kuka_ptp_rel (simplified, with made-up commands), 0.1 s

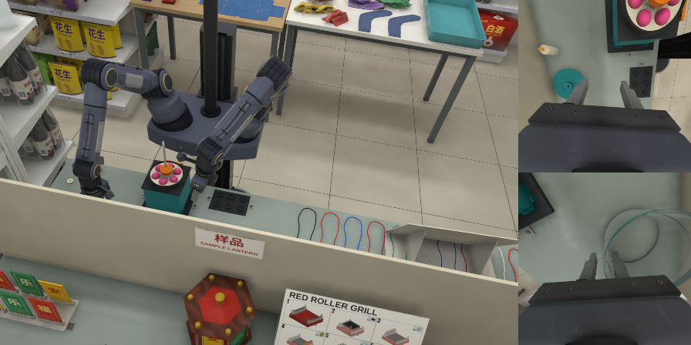R joints 0 49 -18 91 -10 37 -75, 506 -295 105, 0 -1 -100, 95 -32 0, 28. L joints -8 35 10 99 -17 53 -72, 457 75 252, -4 -20 -98, -98 18 1, 60. Torso joints 581. Base. Camera 1426 352 1457, -68 -5 -74, -16 98 8

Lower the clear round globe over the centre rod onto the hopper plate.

R: PTP_REL {A1 0.10, A2 0.17, A3 0.01, A4 0.00, A5 0.00, A6 -0.19, A7 -0.02}
